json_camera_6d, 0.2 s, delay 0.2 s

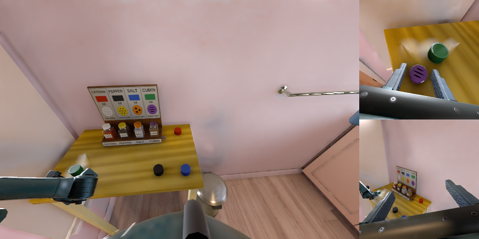R 281 -38 172, -67 -40 62, 70 -62 35, 110. L -434 268 498, -69 31 65, 42 -56 71, 54. Base. Camera 1444, 0 -79 -62
{"right": {"position": [0.281, -0.038, 0.172], "rotation": [-0.251, -0.669, -0.700, 0.700, -0.625, 0.346], "gripper": 0.110}, "left": {"position": [-0.434, 0.268, 0.498], "rotation": [-0.586, -0.767, -0.262, 0.420, -0.564, 0.711], "gripper": 0.054}, "base": [0.000, 0.000, 0.000]}

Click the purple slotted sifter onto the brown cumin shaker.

{"right": {"position": [0.281, -0.038, 0.172], "rotation": [-0.251, -0.669, -0.700, 0.700, -0.625, 0.346], "gripper": 0.110}, "left": {"position": [-0.434, 0.269, 0.499], "rotation": [-0.586, -0.767, -0.261, 0.420, -0.563, 0.712], "gripper": 0.000}, "base": [0.000, 0.000, 0.000]}
